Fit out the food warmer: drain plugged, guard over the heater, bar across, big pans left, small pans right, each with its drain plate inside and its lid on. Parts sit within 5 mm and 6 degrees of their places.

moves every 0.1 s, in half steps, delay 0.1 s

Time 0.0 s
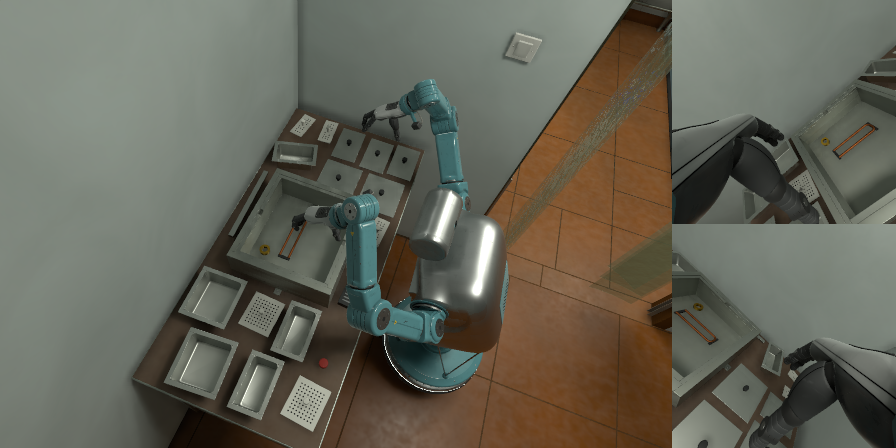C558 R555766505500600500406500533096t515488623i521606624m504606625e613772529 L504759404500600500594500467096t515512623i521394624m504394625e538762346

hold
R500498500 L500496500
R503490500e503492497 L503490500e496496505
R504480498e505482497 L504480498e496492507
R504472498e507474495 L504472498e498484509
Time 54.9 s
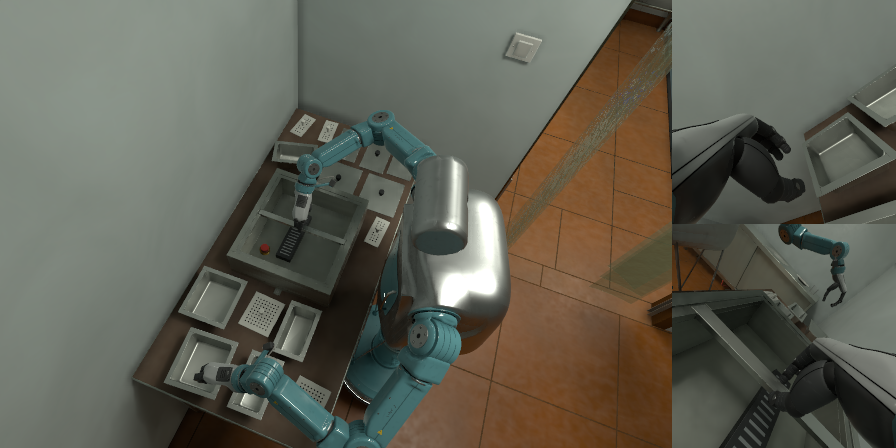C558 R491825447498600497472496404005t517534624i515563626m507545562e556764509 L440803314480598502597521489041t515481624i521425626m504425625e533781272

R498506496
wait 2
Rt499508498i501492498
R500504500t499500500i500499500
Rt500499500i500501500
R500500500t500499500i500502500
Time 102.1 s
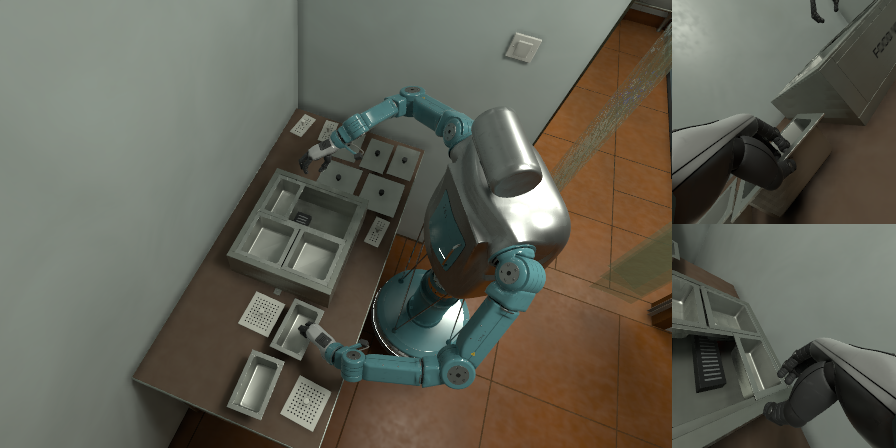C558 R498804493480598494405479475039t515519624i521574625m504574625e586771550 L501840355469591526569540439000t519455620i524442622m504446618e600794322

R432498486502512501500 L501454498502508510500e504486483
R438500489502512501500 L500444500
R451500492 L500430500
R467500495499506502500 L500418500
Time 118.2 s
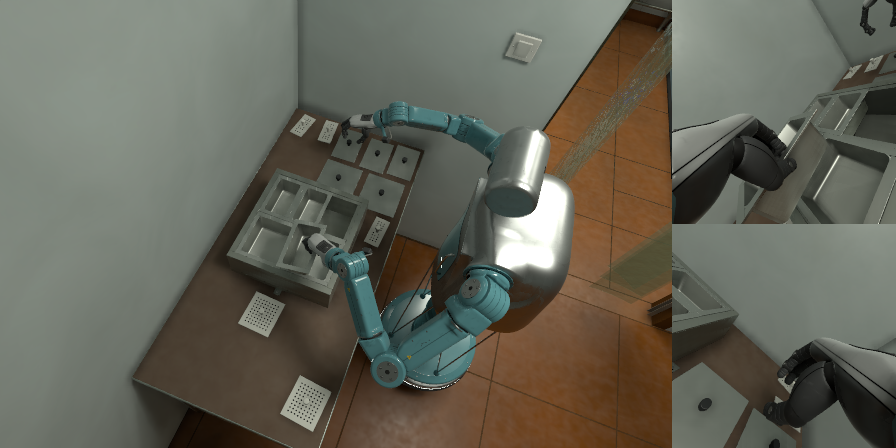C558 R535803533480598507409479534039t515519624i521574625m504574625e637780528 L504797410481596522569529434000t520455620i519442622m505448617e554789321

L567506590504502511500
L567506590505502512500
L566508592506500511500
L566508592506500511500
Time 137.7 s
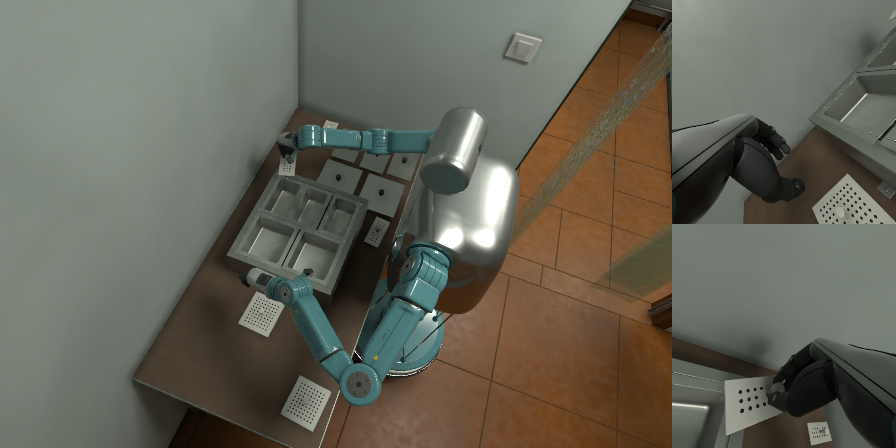C558 R475804504501600504436497577009t516533624i522559626m504556625e557782509 L461803380482598510586521453040t515480624i521426625m505425625e531761303

R492502390499536504500e459484416
R497512400499534504500e467478429
R497522418499530504500e475476444
R498532448499518504500e487486470
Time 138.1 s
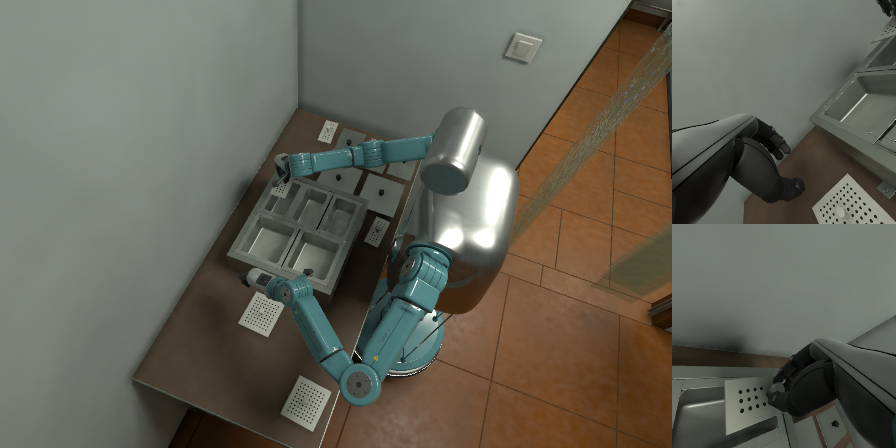C558 R473805482499600504458496591009t516533624i522559626m504556625e548778492 L461803380482598510586521453040t515480624i521426625m505425625e531761303

R500538476499506502500e497498492
R501526493e502502501
R500510500t502510497i499491497
Rt501508497i499492497m500499499
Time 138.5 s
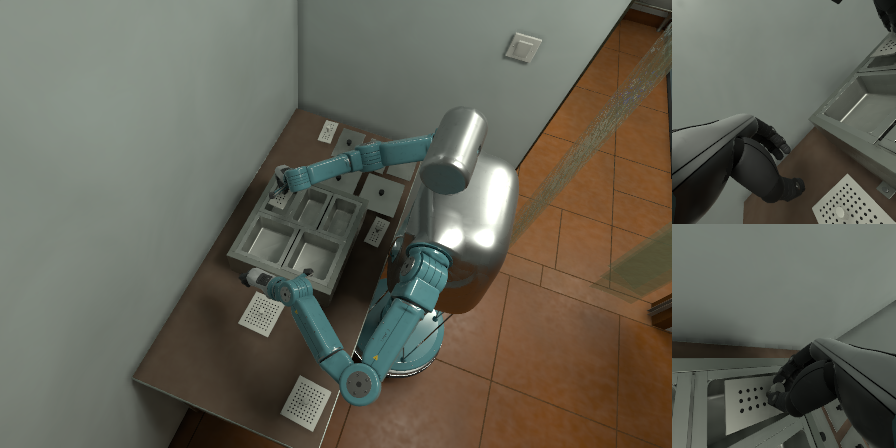C558 R473811477498600504464496593009t516533624i522559626m504556625e546777488 L461803380482598510586521453040t515480624i521426625m505425625e531761303

R500500500
Rt501508498
hold
hold
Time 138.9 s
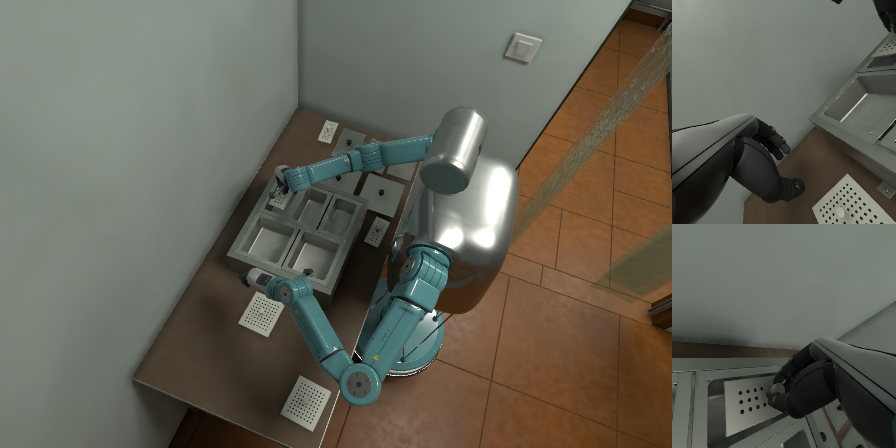C558 R473811477498600503463496593010t515532624i521559625m504556625e546777488 L461803380482598510586521453040t515480624i521426625m505425625e531761303

R498522499500498500500e502502504
R497546500503496500500e503504508
R499560502503496500500e503504508
R500562500t502510497e502502507
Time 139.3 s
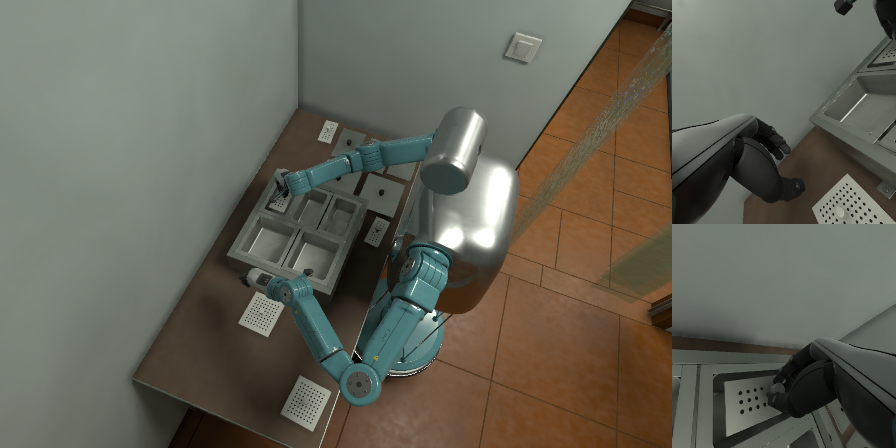C558 R473818477498600505462495592010t515532625i521559625m504556625e546777489 L461804380482598510586521453040t515480624i521426625m505425625e531761303

R502554501t502512497i499491497e500498506
R502542501t502513496e500498503
R500530500i499490497e500498500
R500522500t502508498i499492497m500499500e498500499
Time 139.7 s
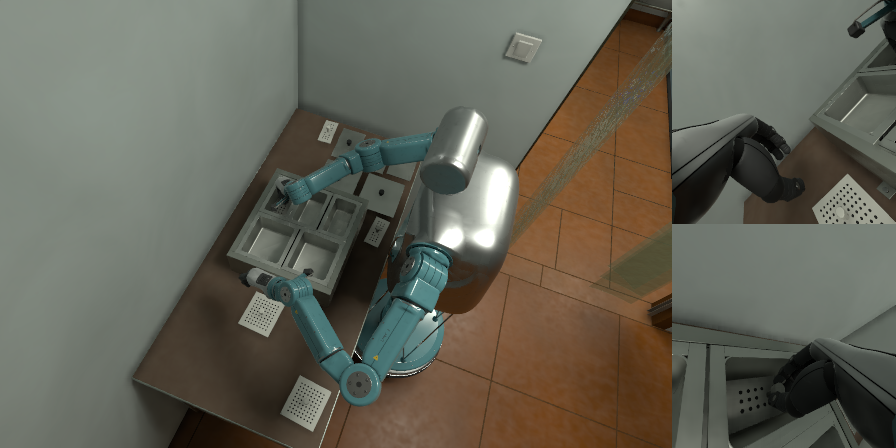C558 R473828477498600505461495592010t515533624i521559626m504557625e547777490 L461803380482598510586521453040t515480624i521426625m505425625e531761303

R500512500e498500499
hold
Ri500491497
Rt501510497
Rt501511497i500490497
Rt501505499i499495499 L498514499497502497500t500496500i500504500m500504500
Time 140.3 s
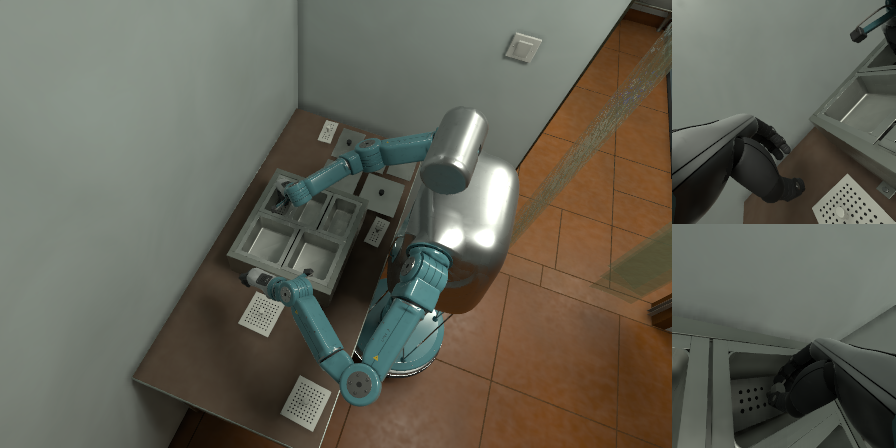C558 R473830477498600505461495592010t515533624i521559626m504557625e546777490 L461803380482598510586521453040t515480624i521426625m505425625e531761303

R500504500t500499500i499500500m500499500 L498540496495508493500
Ri499501500m500501500e496494502 L497568492492514488500t500496500i500504500m500504500
Rt500498500i500502500m500502500 L495592490489518482500t500493499i500504499
R498494499t500498500i500502500m500503500 L494604489487520481500t500499500i500501500
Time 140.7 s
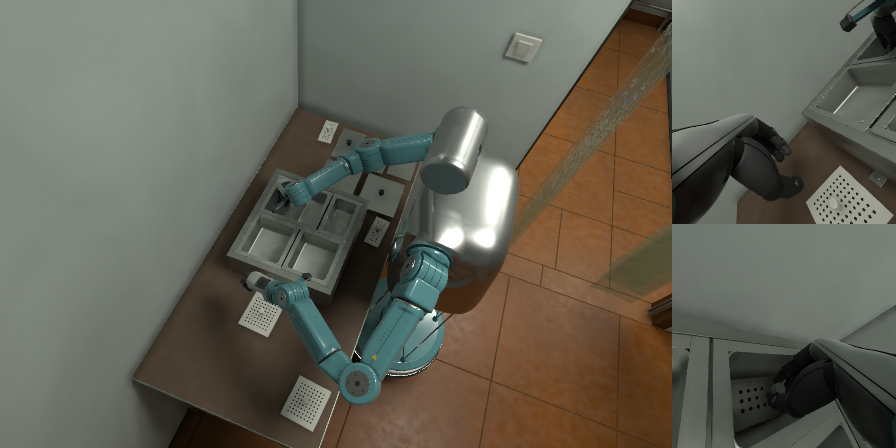C558 R473831477498600505461495592012t515532625i521561626m504557625e546776490 L461811379487599507584515448032t516477624i521430625m505429625e530763304

R498478499t500497500i500503500m500504500e492482509 L495604490489518482500t500495499i500503500m500502500
R500456500t500493500i500507500m500510500e487466518 L498588493492512488500t501488497i500508498m500505499
R502440501t500495500e487462521 L500566497t500502500i500499500m499500500
R505436512498498499500t500497500e497468534 L501540498
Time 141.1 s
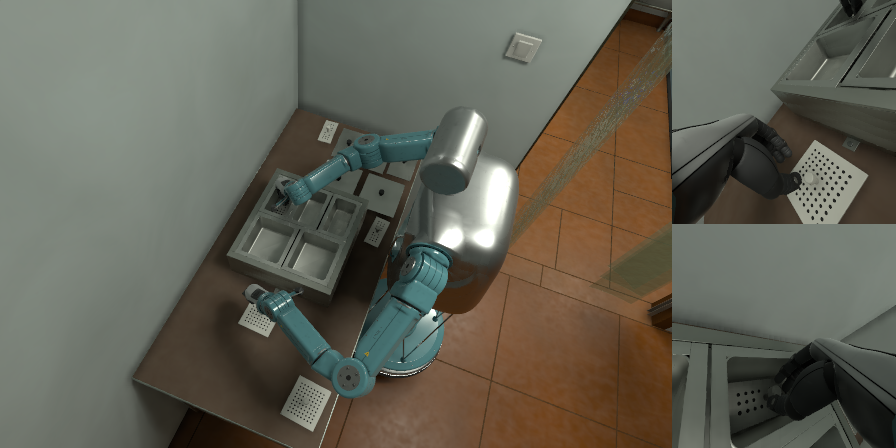C558 R473826477497600505461495592021t515528625i521565626m504562625e545773492 L460832377500600501578500438022t516470623i521435624m505432625e528772309

R512440529496490499500 L500518500t499508502
R521454558489482501500 L500504500
R530470584485474502500
R536482598482470503500
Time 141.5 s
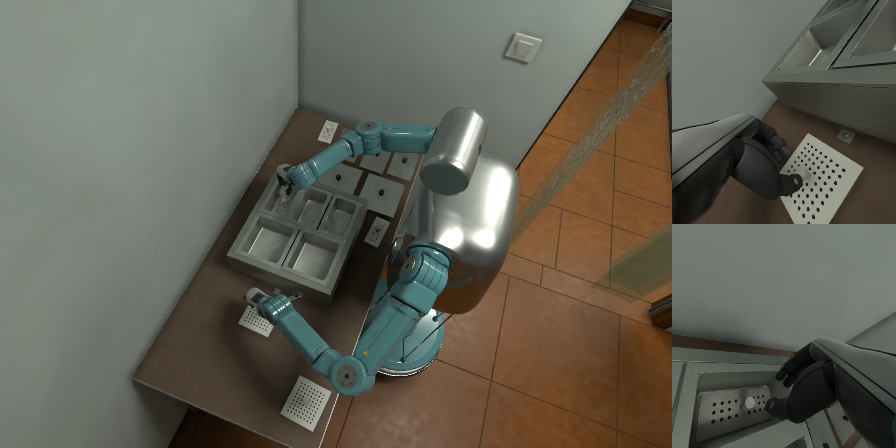C558 R475814483497600501455498589029t515525625i521569626m504568625e547768504 L460838377500600500578500437029t515475624i521431625m504431625e528774311

R539484601482468505500
R539484601486468507500
R537484601493468508500
R538486599501468511500
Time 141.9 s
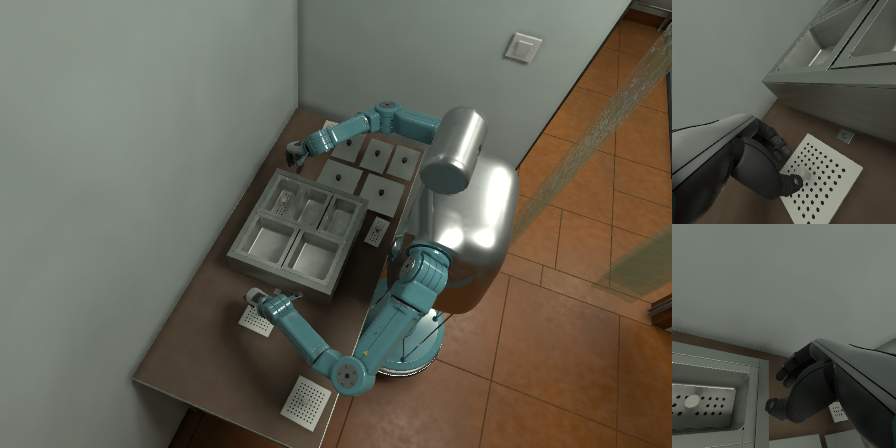C558 R483810503494599488435505576029t515525625i521569626m504568625e564768529 L460838377500600500578500437030t515476624i521431625m504431625e528774310

R538484597508468512500
R538486594514470512500
R536486590519472511500e584474544
R535486584523472510500e578472536
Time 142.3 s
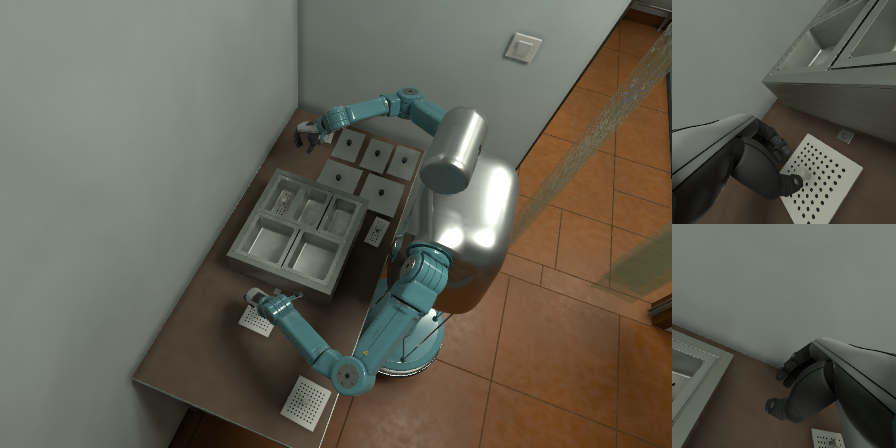C558 R491807524489599491419496559029t515525625i521569626m504568625e584765543 L460838377500600500578500437030t515476624i521431625m504431625e528774310

R534486580526472510500e573472529
R529490570520476507500
R522492554513482506500
R514494533507490504500
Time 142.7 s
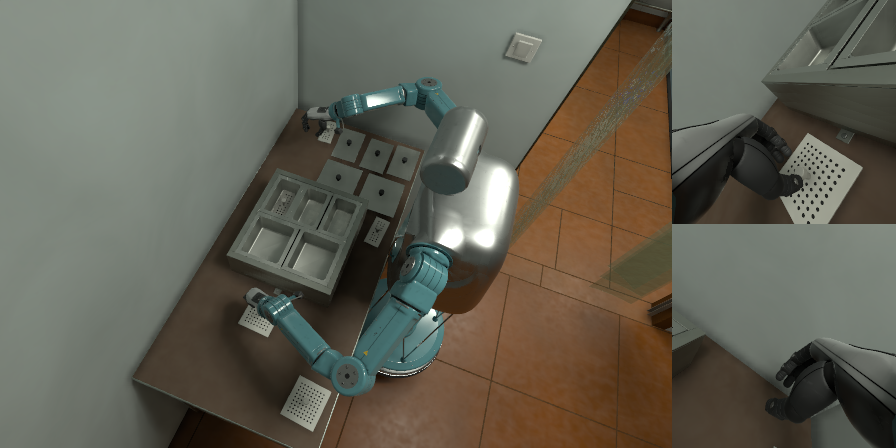C558 R498804541482598505410482540029t515525625i521569626m504568625e599760550 L460838377500600500578500437030t515476624i521431625m504431625e528774310

R505498515504496501500
hold
hold
hold
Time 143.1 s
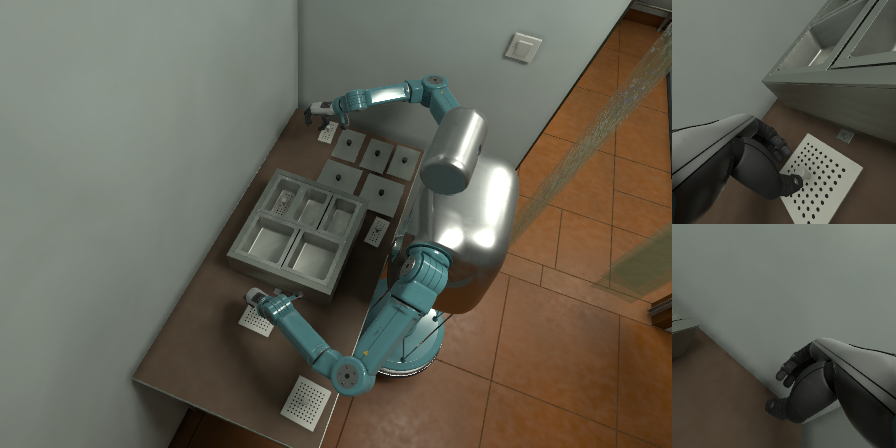C558 R499803546481598508409479535029t515525625i521569626m504568625e602758551 L460838377500600500578500437030t515476624i521431625m504431625e528774310

L500520500
L501538498
L501542498
L500530500
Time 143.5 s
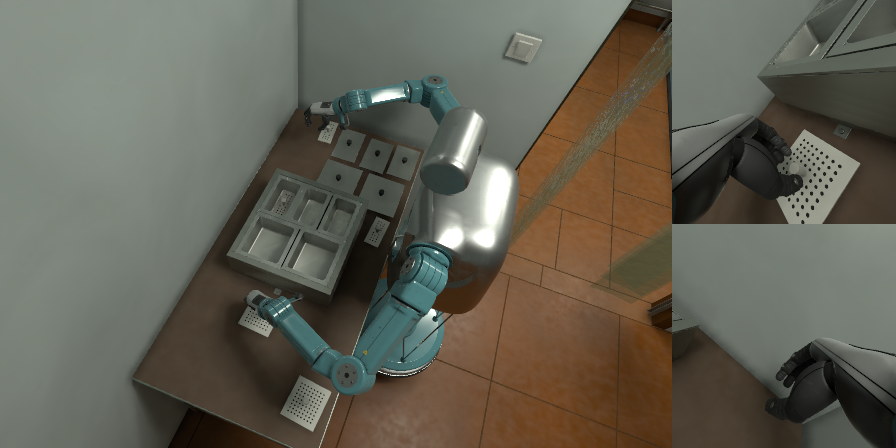C558 R499803546481598508409479535029t515525625i521569626m504568625e602759551 L460843376500600500578500437030t515476624i521431625m504431625e528776311

L500516500
L500506500
hold
hold
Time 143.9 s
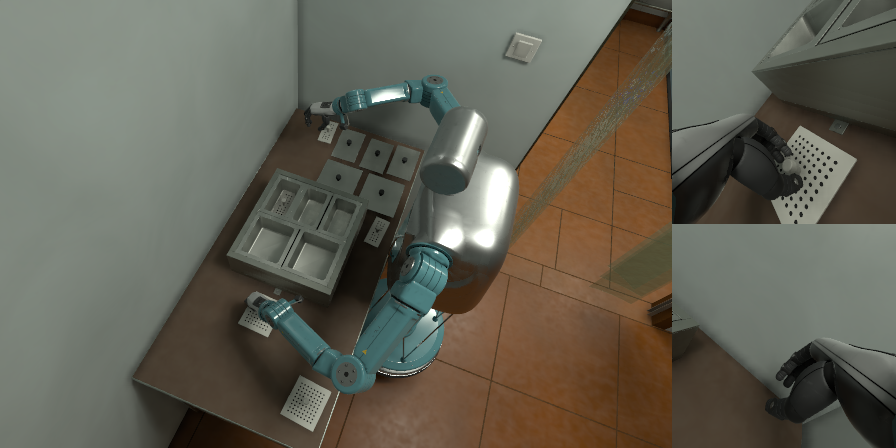C558 R499803546481598508409479535029t515525625i521569626m504568625e602759551 L460846376500600500578500437030t515476624i521431625m504431625e528778312

hold
Lt500494500i500503500m500504500
hold
Lt500495500i500503500m500504500
Lt500496500i500504500m500504500
Lt500496500m500504500
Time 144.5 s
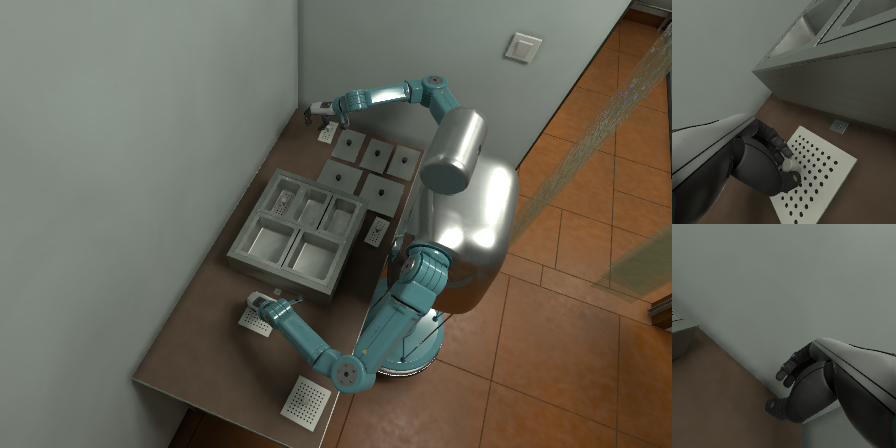C558 R499803546481598508409479535029t515525625i521569626m504568625e602759551 L460846376500600500578500437021t515470624i521434625m504434625e528778312

Lt500496500i500504500m500504500
Lt500496500i500504500m500504500
Lt500496500i500504500m500504500
Lt500501500i500499500m500504500
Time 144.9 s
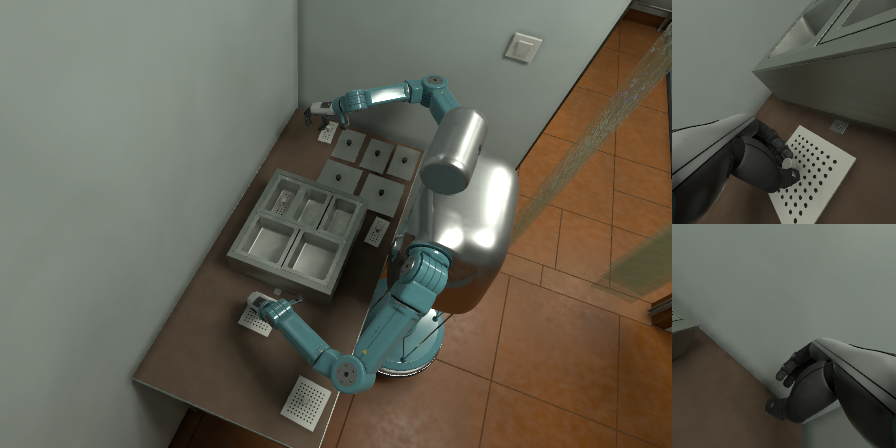C558 R499803546481598508409479535029t515525625i521569626m504568625e602759551 L460846376500600500578500437013t515467625i521438625m504439625e528778312

Lm500505500
Lt500494498i500503499m501500499
Lt501488497i500506499m501500499
L500486500t500491498i500504499
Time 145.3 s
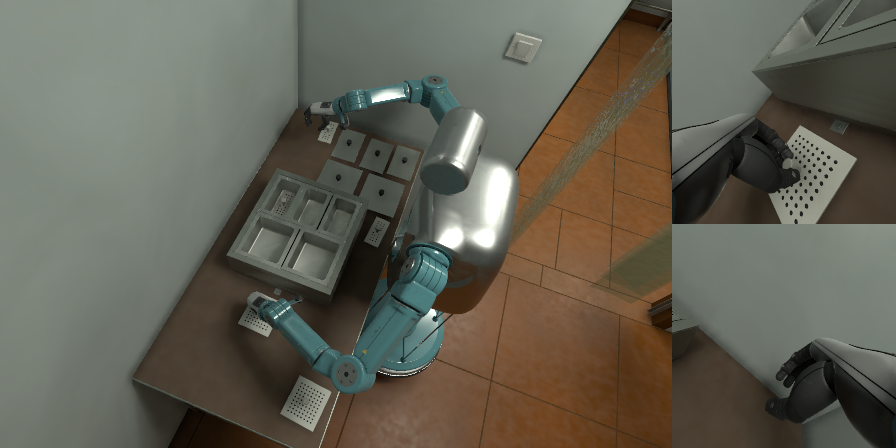C558 R499803546481598508409479535029t515525625i521569626m504568625e602759551 L460846376500600500578500437012t516467624i521438625m504441625e528778312

L500460500i500505499m500502499
L499430502t500493498i500506498m500503499
L500406500t501492498
L500394503t501491497i499506498
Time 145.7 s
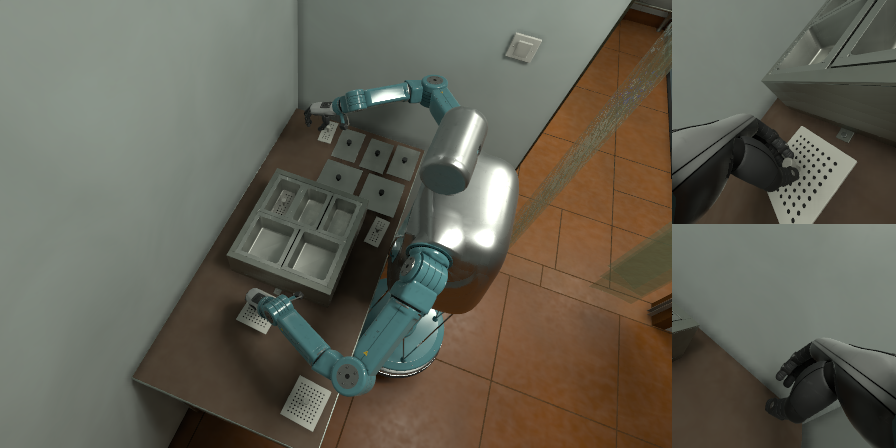C558 R499803546481598508409479535029t515525625i521569626m504568625e602759551 L460835376500600500578500437010t515465624i521439625m504441625e528774310

L502390507500500500500t501490497i499507498m500503499
L503398527t501488497m500504499
L505412555t501488496i500508497m500504498
L504436583500498500500
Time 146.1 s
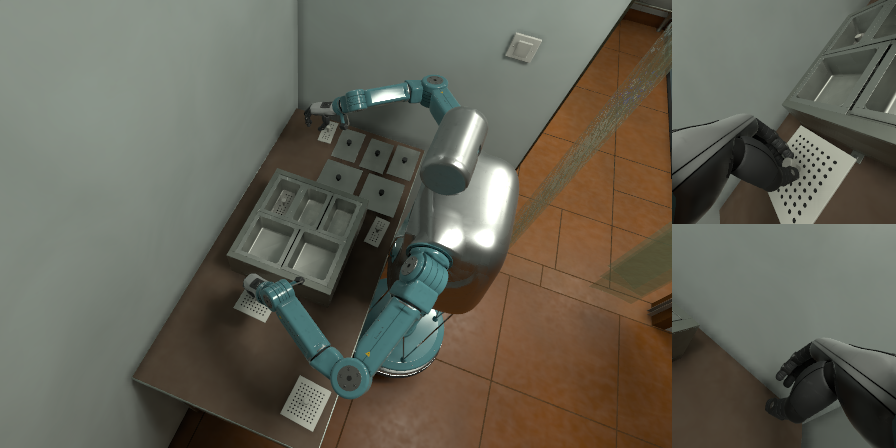C558 R499803546481598508409479535029t515525625i521569626m504568625e602759551 L461813380500600500578500438010t515465624i521438625m504441625e526766308

L505464600
L508484610500496500500
L508490613
L506490614500498500500
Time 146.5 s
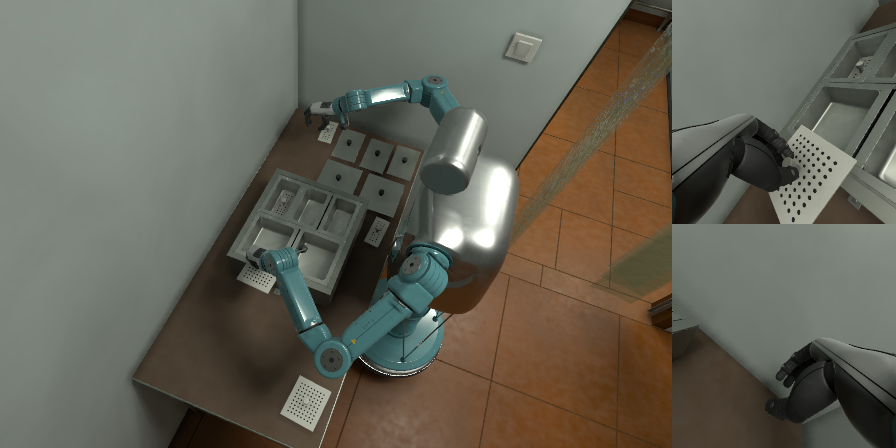C558 R499803546481598508409479535029t515525625i521569626m504568625e602759551 L462806402500600500579500439009t515464624i522439625m504441625e516774322

L508490613500498500500e457518598
L507496607502496501500e467512593
L507506599
L505522576
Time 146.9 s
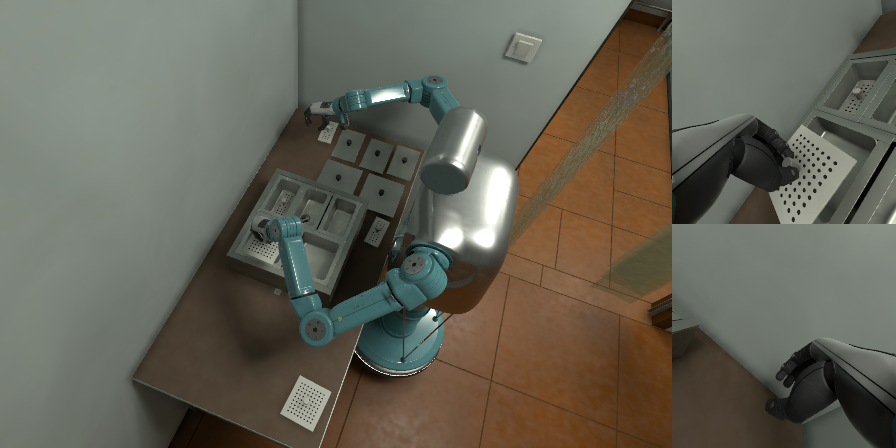C558 R499803546481598508409479535029t515525625i521569626m504568625e602759551 L463805425500600500581500441009t515464624i522439625m504441625e507778342

L503534542
L501532514
hold
L500504500
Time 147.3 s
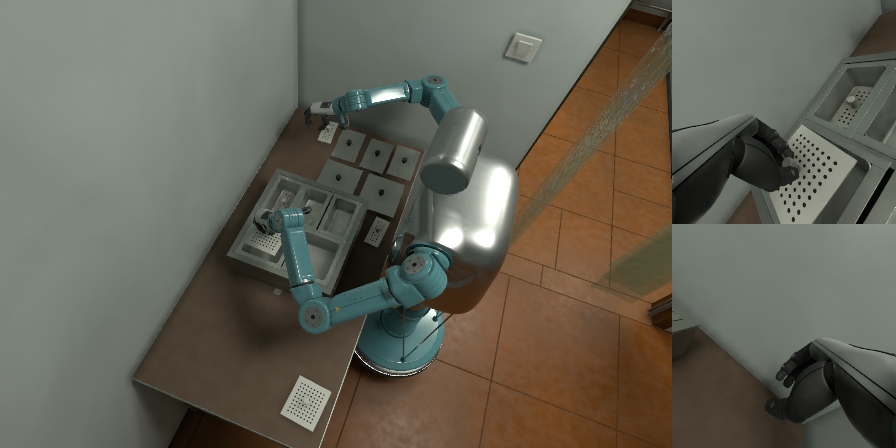C558 R499803546481598508409479535029t515525625i521569626m504568625e602759551 L464811433500600500581500441009t515464624i522439625m504441625e507782352

hold
L500500500
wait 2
L500520497500492500500t502489497
L498540496500486500500
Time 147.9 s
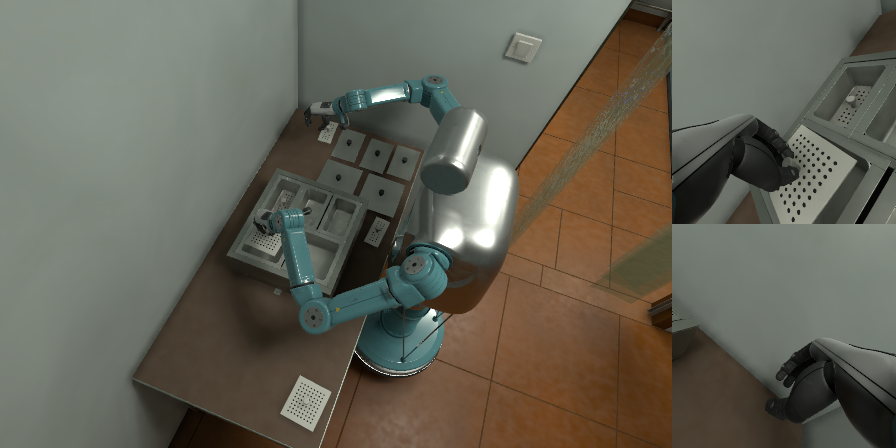C558 R499803546481598508409479535029t515525625i521569626m504568625e602758551 L464811433499600501581501441009t515464624i522439625m504441625e507782351

L498556496500490500500
L498562499500496500500
L500558500
L500546500
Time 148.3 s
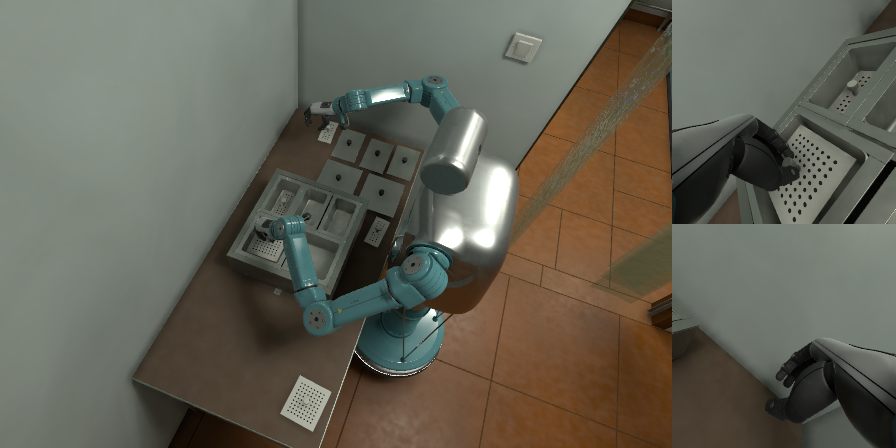C558 R499803546481598508409479535029t515525625i521569626m504568625e602758551 L463823432500600500585500447009t516465624i522439625m504442625e510787351

L500534500
L500524500
L500514500
hold
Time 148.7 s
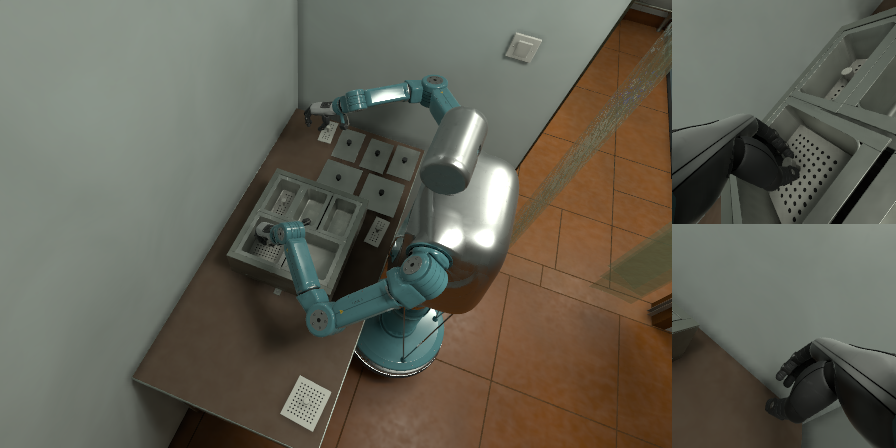C558 R499803546481598508409479535029t515525625i521569626m504568625e602758551 L463830432500600500584500446009t516465624i522439625m504442625e512789352

hold
R500512518497508497500m500501500 Lt501492497i499506498m500502499
R500524540497518495500 L500502500t500497500i500502500m500501500
R497536561495528493500 Lt500501500i500499500m500499500
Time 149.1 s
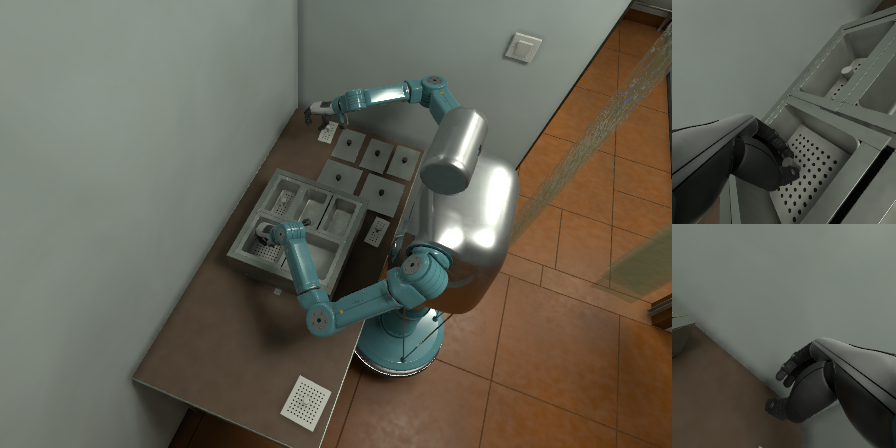C558 R499805549482598507410481539029t515525625i521569626m504569625e602759550 L463830432500600500584501446010t516465624i522438625m504441625e512790352

R494542574495532493500 L500500500t500501500i500499500
R498546578495536490500 L500488500t500502500i500498500m500498500
R507548578495538490500 L500468500t500502500i500498500m500497500
R521548574494538492500 L500448500t500507500i500494500m500494500
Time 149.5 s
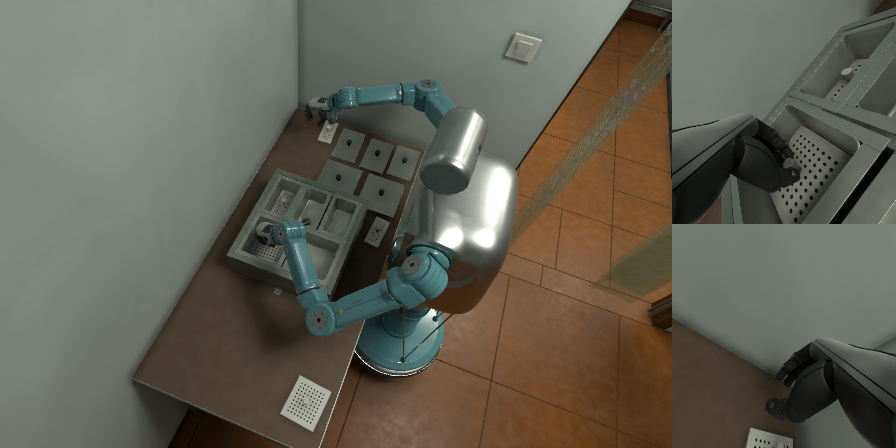C558 R499814564490599507421488560029t515525625i521569626m504569626e597762549 L463829432500600500584500447014t516467625i522436625m504440625e512789351

R533548569492536493500 L500436497t500508499m500493500e481472497
R545548564492536493500 L492436482502498501500i499497500
R551548560492536493500 L481442464502494504500t500503500
R547552552494534495500 L468458440503492505500
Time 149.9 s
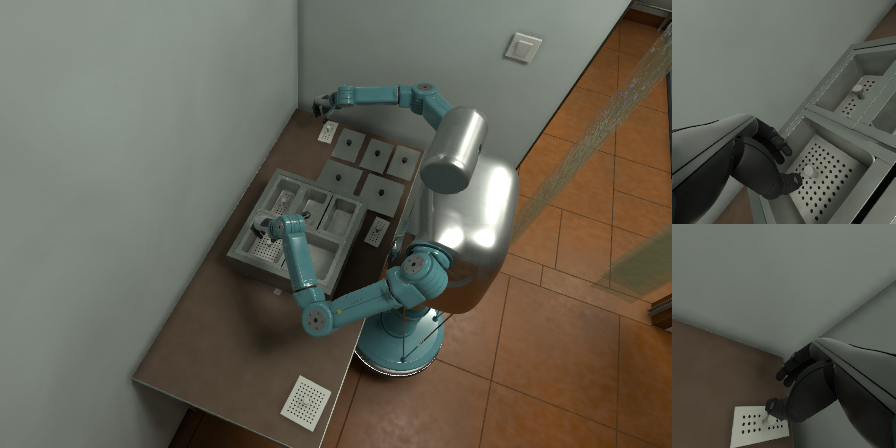C558 R507825578497600502439496579029t515525625i521569626m504569626e595765547 L462816430499600501585502448027t516474624i521431625m504433625e509784350

R537556540494528495500 L458470421505490510500
R521552524498516496500e490512494 L454478412505488510500
R509544511 L454478412505488510500
R503524505 L453480414505488510500
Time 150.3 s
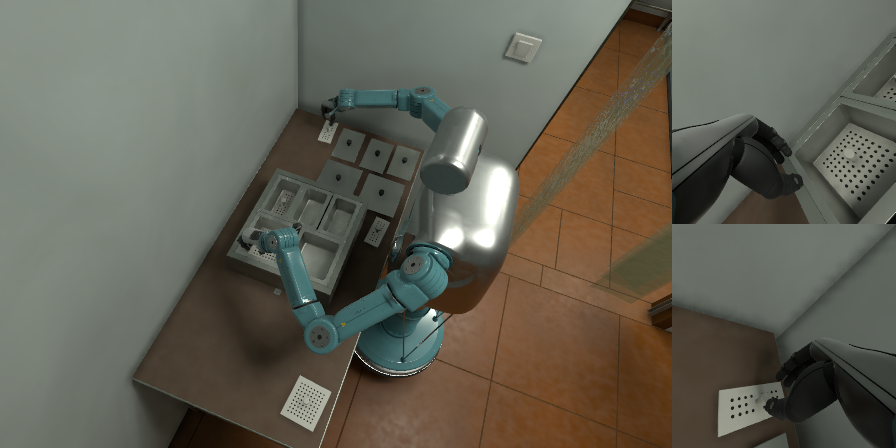C558 R514836585500600499453501588029t515525625i521569626m504569626e594768546 L453809414492600504589509454028t515475625i521432625m504432625e510781338

R503510500 L453480414505488512500
L458480418504488511500
L462482427503490508500e517474454
L471488445502492507500
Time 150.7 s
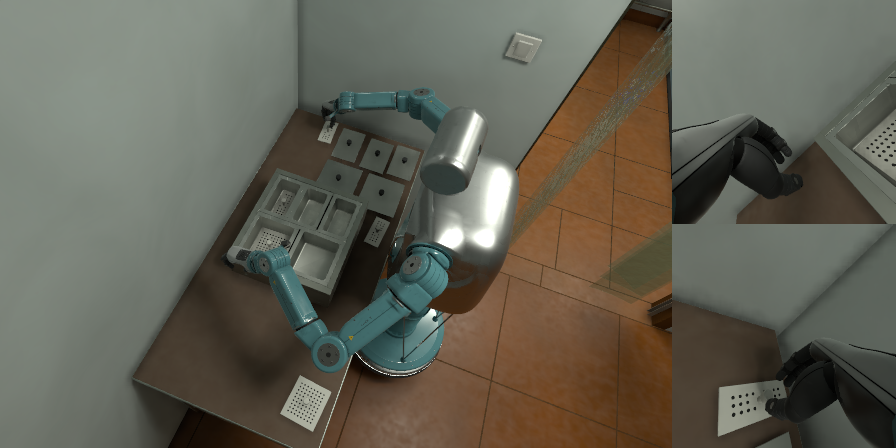C558 R514838585500600500453500588029t515525625i521569626m504569626e594769546 L444805396484598506591517463028t515475625i521432625m504432625e515777326

L480492462500494506500
L490496481
L495496493
hold
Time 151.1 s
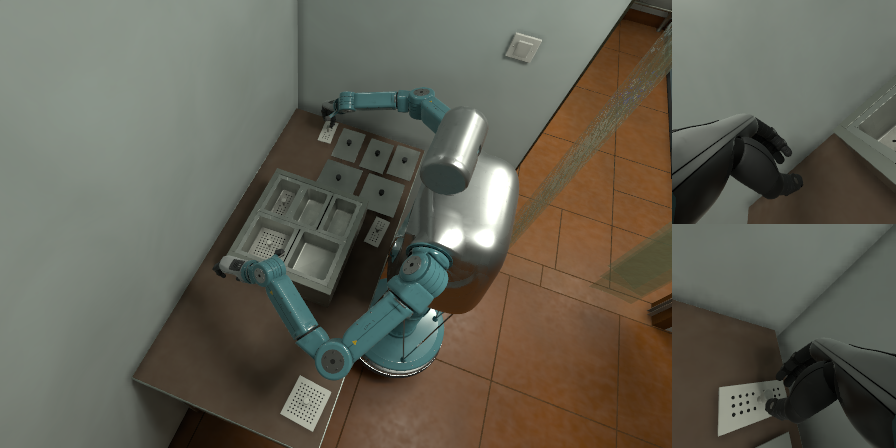C558 R514838585500600500453500588029t515525625i521569626m504569626e594769546 L440803389481598506592520466028t515475625i521432625m504432625e517773321

hold
hold
R500520500
R500538500
R500542500
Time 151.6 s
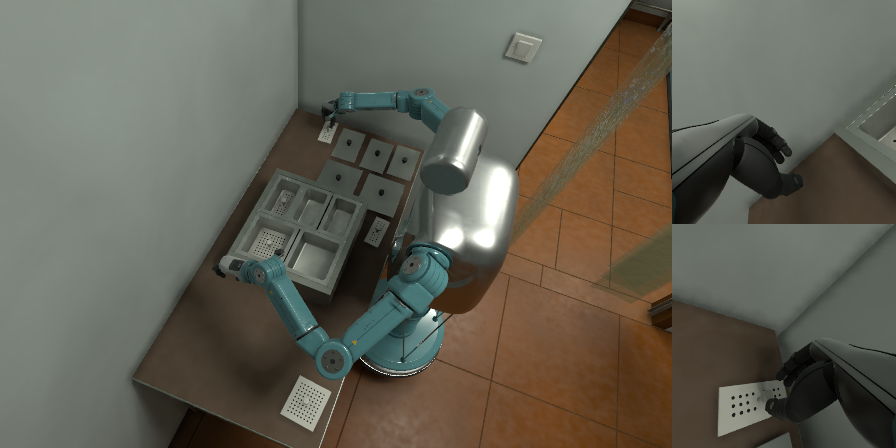C558 R514839585500600500453500588029t515525625i521569626m504569626e594769545 L440803389481598506592520466028t515475625i521432625m504432625e517773321

R502530501
R500516500
R500506500
hold
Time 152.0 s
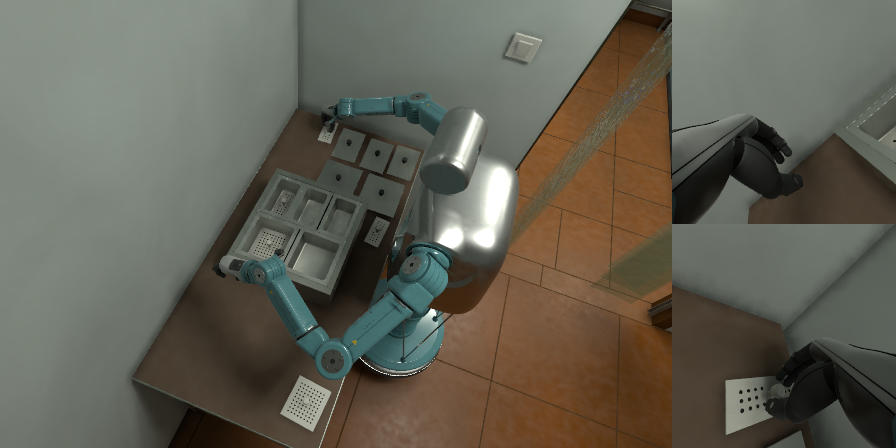C558 R514846585500600500453500588029t515525625i521569626m504569626e592772544 L440803389481598506592520466028t515475625i521432625m504432625e517773321

hold
Rt500504500i500495500m500497500
Rt500506500i500492500m500494500
Ri500492499
Rt500505500i500492499m500494500
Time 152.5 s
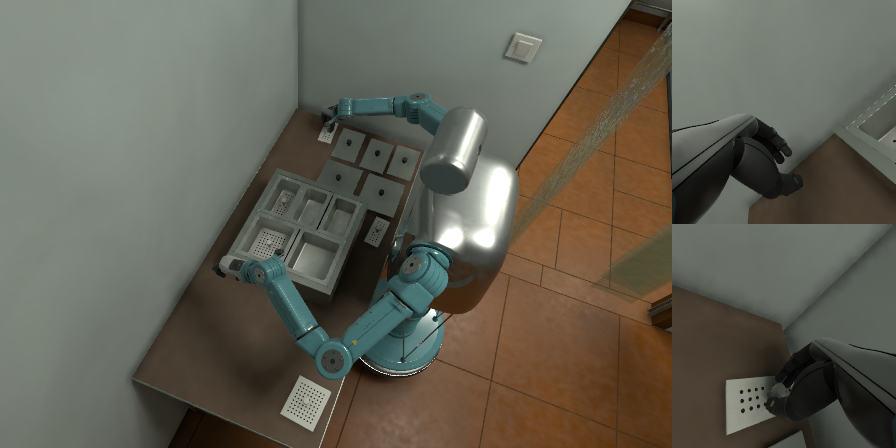C558 R514846585500600500453500588023t515528625i521565626m504567626e592772544 L440803389481598506592520466028t515475625i521432625m504432625e517773321

Rt500504500i500493500m500494500
Rt500502500i500497500m500494500
Rt500500499i500500499m500494500
Ri500501499m500494500
